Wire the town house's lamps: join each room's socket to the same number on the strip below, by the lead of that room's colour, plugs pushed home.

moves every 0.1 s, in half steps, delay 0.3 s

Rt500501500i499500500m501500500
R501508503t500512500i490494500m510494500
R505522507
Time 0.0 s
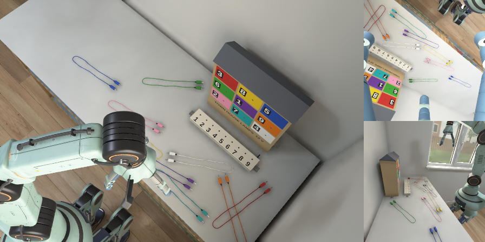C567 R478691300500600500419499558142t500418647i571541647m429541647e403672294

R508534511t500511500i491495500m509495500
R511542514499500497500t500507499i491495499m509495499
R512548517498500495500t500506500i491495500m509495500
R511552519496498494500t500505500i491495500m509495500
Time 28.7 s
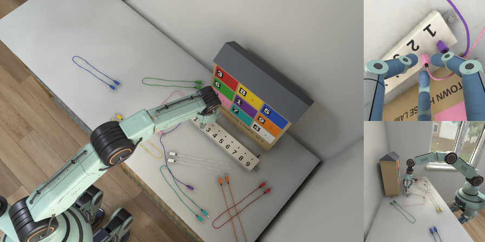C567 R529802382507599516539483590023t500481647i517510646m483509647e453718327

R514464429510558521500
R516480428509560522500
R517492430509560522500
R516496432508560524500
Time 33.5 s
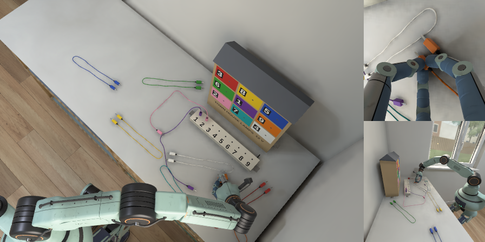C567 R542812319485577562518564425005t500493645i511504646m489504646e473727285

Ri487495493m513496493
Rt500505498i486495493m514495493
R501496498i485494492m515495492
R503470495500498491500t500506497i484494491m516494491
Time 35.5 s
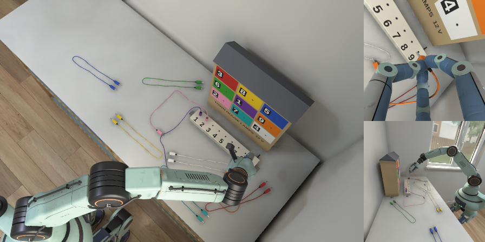C567 R563778332537575555593472476001t500496642i510503645m489502646e457703294

R527538522465468458500
R517556515462468460500
R507568508461470467500
R500572500470478480500
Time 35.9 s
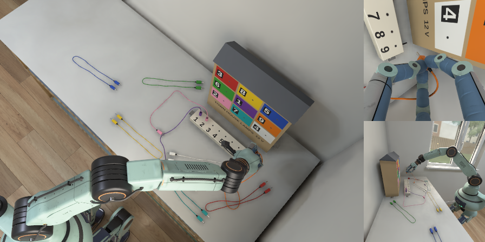C567 R570781338550571549579439509001t500496642i510503646m489502646e457705298

R498568499479488492500
R498544499490494497500
R498516499
hold
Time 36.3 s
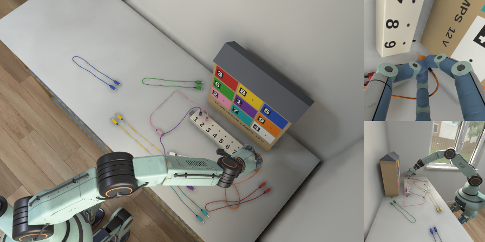C567 R572795340555572542561431539001t500497643i511503646m489502646e460709302

hold
R502500501493500505500
R502500501487500509500
R503500499490502506500
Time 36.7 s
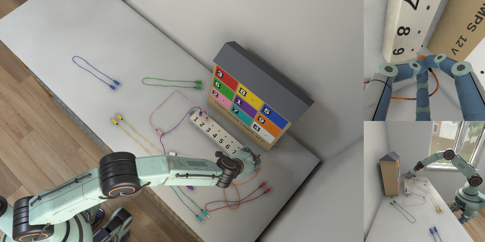C567 R571799339555573541560431542001t500497643i511503646m489502646e461712303

hold
hold
hold
R497502501
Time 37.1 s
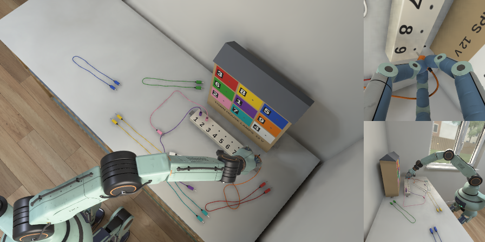C567 R572799339552578536563437546001t500497643i511503646m489502646e462713304

R495506502
R499508502
R504508502
R502512501
R500516500
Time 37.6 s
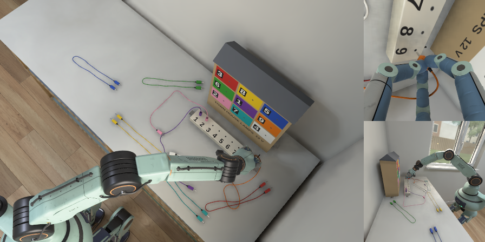C567 R571800339552578536563437546001t500497643i511503646m489502646e461712304

hold
R500506500
hold
hold
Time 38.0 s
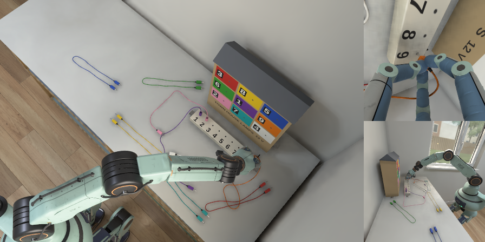C567 R572802340552577536563437545000t500497642i511503646m489502646e462714304

R502512501
R502518501
R502524501
R503524504
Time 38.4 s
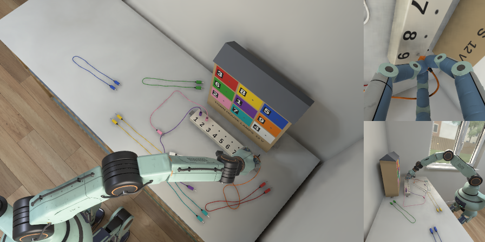C567 R572803339552577536563437546000t500497642i510503646m489503646e462714304

R503524504
hold
R502514501
R500506500
